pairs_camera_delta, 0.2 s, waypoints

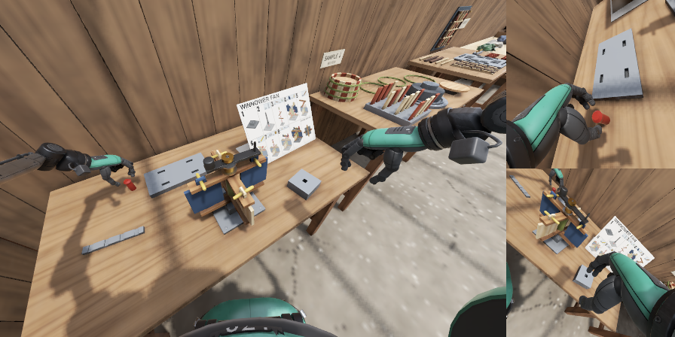R 259 8 407, -1 69 73, -69 -53 49, 50, tips 15 14 124, 24 79 125, 6 79 125, -10 40 66, -22 39 59. L -517 39 675, 0 69 72, -45 65 -62, 43, tips 15 -18 124, 24 -75 125, 6 -75 125, -10 -40 66, -21 -39 59. Base. Head -3 41. Camera 591, 1 -69 -73

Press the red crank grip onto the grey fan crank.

R: grip=-1 thumb thumb_x=+0 thumb_y=+0 thumb_z=+0 index index_x=+0 index_y=+0 index_z=+0 middle middle_x=+0 middle_y=+0 middle_z=+0 ring ring_x=+0 ring_y=+0 ring_z=+0 little little_x=+0 little_y=+0 little_z=+0 | L: position x=+0 y=+13 z=+14 rotation rx=+0.1 ry=-0.6 rz=+0.1 grip=+1 thumb thumb_x=+0 thumb_y=-1 thumb_z=+0 index index_x=+0 index_y=+0 index_z=+0 middle middle_x=+0 middle_y=+0 middle_z=+0 ring ring_x=+0 ring_y=+0 ring_z=-1 little little_x=+0 little_y=+0 little_z=+0 | base forward=+0 left=+0 turn_left=+0.0
